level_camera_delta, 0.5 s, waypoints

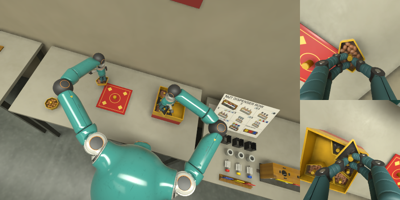R 246 1038 446, 0 100 -1, -97 0 -23, 3, tips 0 -11 146, 12 13 147, -12 5 145. L -193 1131 690, -1 100 1, -35 -1 93, 4, tips 0 11 146, 12 -13 147, -12 -6 145. Base. Camera 1208, 13 89 43, 99 -14 0

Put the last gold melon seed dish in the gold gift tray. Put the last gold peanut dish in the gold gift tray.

R596500538500472499497t500504498i500492497m500501500 L500500500500500500496t500493497i500509496m500501499 B500500500
